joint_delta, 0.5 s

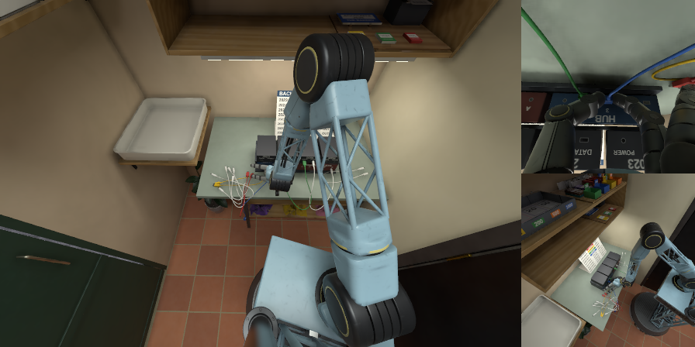R joints -29 47 8 134 25 -45 -96, 585 308 44, 65 18 -74, -25 97 2, 10, tips 0 -16 175, 30 122 160, 0 17 177, -30 126 155. Torso joints 597. Base. Camera 8 224 896, 53 16 -83, 28 -96 0

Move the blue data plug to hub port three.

R495499502518502484507490t500528485i500505495m500457474r500501499 B500500500
